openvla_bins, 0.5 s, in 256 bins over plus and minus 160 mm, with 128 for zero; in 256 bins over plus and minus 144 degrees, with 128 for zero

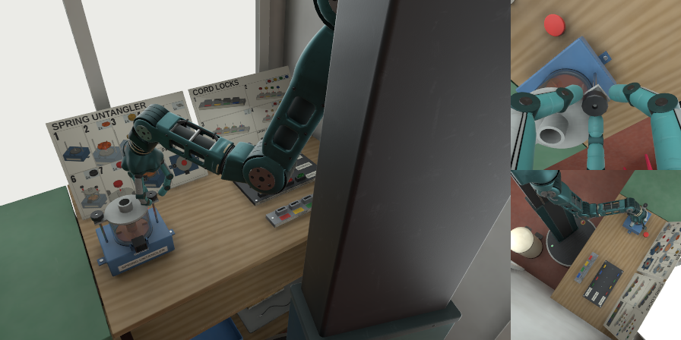R -271 62 908, 1 80 61, 83 33 -45, 35, tips 0 -26 152, 22 13 153, -22 13 152. Base. Camera 759, 0 -80 -60

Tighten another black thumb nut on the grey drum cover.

128 128 128 128 128 128 47 128 131 129 124 125 128 131 126 129 128 128 128
